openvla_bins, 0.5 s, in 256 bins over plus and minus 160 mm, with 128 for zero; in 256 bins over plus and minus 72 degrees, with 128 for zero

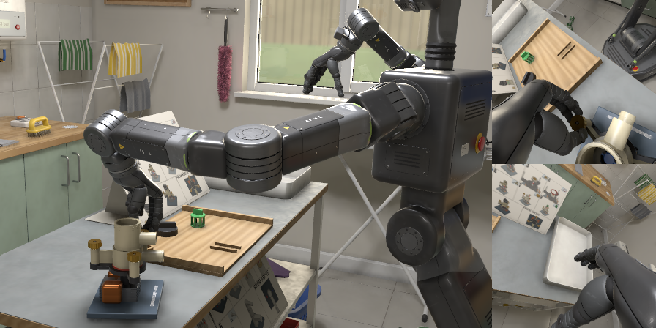R 228 -215 1676, -4 97 23, -79 -17 59, 96, tips 15 -12 123, 21 106 124, 4 106 125, -13 107 122, -28 104 102. L -213 138 1165, -10 99 4, -51 -1 -86, 17, tips 17 -29 124, 23 -62 125, 6 -59 124, -10 -43 56, -22 -42 51. Base. Camera 539, 4 -97 -23

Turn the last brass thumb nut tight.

128 128 128 128 128 128 255 128 128 128 128 128 128 128 128 128 128 128 128 128 128 128 128 128 128 131 85 127 58 128 152 137 129 114 132 128 120 131 128 128 128 128 128 128 128 128 128
